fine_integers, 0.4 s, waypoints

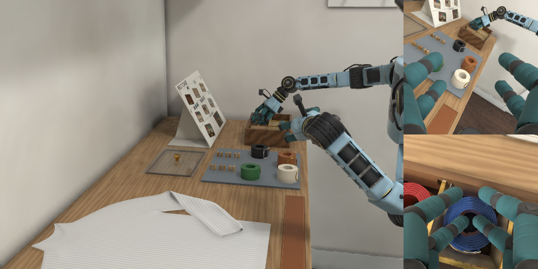R 655 -444 74, 60 24 -76, 40 -92 2, 16, tips 19 -16 131, 19 16 131, -19 10 130, -19 -10 129. L 373 248 280, 42 -89 -20, -79 -46 41, 59, tips 19 38 131, 19 -38 131, -19 -38 131, -19 38 131. Base. Camera 200 1466 629, 34 -89 -30, -94 -35 0
65459,-44405,7358,-27768,-5959,-10283,1599,1856,-1606,13136,1857,1613,13118,-1857,990,12993,-1857,-1004,12949,37280,24757,27983,18046,-6645,11125,5909,1855,3759,13102,1857,-3770,13101,-1857,-3762,13131,-1857,3797,13121,0,0,0

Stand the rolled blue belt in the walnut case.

65454,-44423,7232,-27781,-5977,-10245,0,1856,-661,13134,1857,815,13117,-1857,520,13116,-1857,-575,13103,37297,24739,27994,18022,-6643,11143,5957,1855,3717,13102,1857,-3805,13102,-1857,-3756,13133,-1857,3848,13122,-8,-6,-2
